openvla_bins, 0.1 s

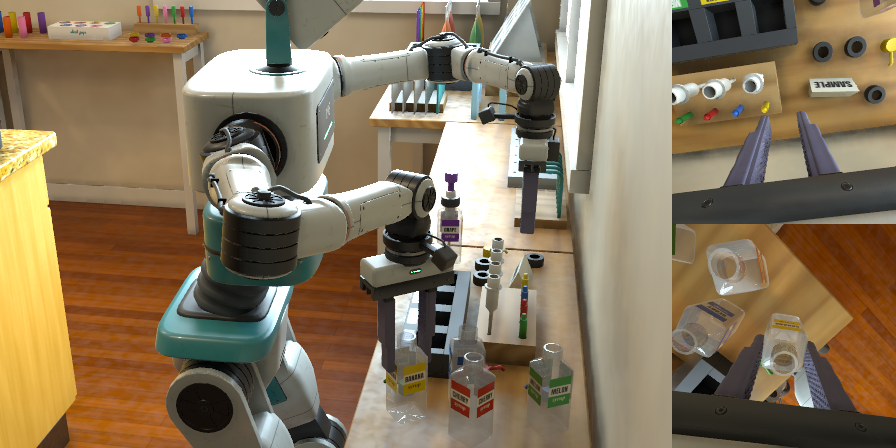R 105 198 1369, 2 92 38, -92 17 -36, 49. L 348 -3 1675, 1 92 38, 20 -38 90, 34. Base. Camera 815, -2 -92 -38

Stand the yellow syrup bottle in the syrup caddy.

131 114 137 128 134 131 88 128 128 128 128 128 128 67 128 128 128
